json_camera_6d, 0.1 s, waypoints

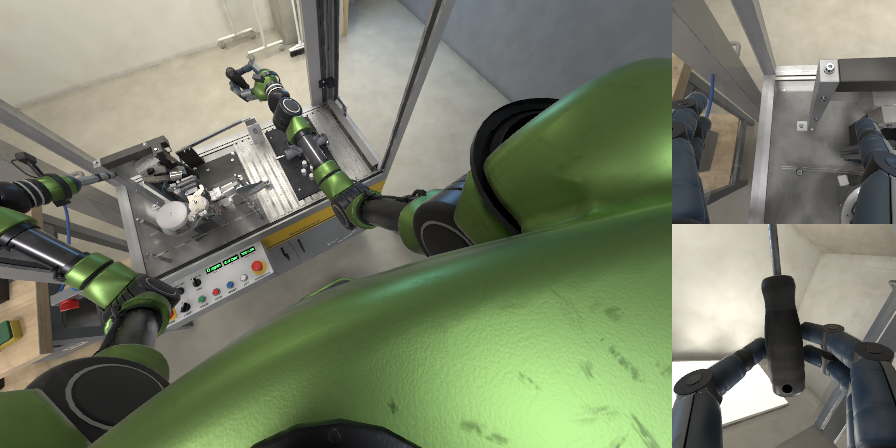R -318 -471 729, -88 -36 31, -34 93 12, 25, tips 0 -21 144, 12 21 146, -12 22 146. L -720 -115 627, -44 -27 86, 87 -36 33, 126, tips 0 75 145, 12 -74 147, -12 -74 147. Camera 825, 0 -36 -93
{"right": {"position": [-0.318, -0.471, 0.729], "rotation": [0.330, -0.003, 0.944, -0.340, 0.932, 0.122], "gripper": 0.025, "thumb": [0.000, -0.021, 0.144], "index": [0.012, 0.021, 0.146], "middle": [-0.012, 0.022, 0.146]}, "left": {"position": [-0.720, -0.115, 0.627], "rotation": [-0.215, -0.892, -0.396, 0.873, -0.358, 0.331], "gripper": 0.126, "thumb": [0.000, 0.075, 0.145], "index": [0.012, -0.074, 0.147], "middle": [-0.012, -0.074, 0.147]}}

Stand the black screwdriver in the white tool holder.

{"right": {"position": [-0.326, -0.485, 0.735], "rotation": [0.246, 0.204, 0.948, -0.446, 0.892, -0.076], "gripper": 0.011, "thumb": [0.000, 0.006, 0.133], "index": [0.012, -0.003, 0.136], "middle": [-0.012, -0.004, 0.135]}, "left": {"position": [-0.719, -0.116, 0.627], "rotation": [-0.214, -0.892, -0.397, 0.873, -0.357, 0.332], "gripper": 0.126, "thumb": [0.000, 0.075, 0.145], "index": [0.012, -0.074, 0.147], "middle": [-0.012, -0.074, 0.147]}}
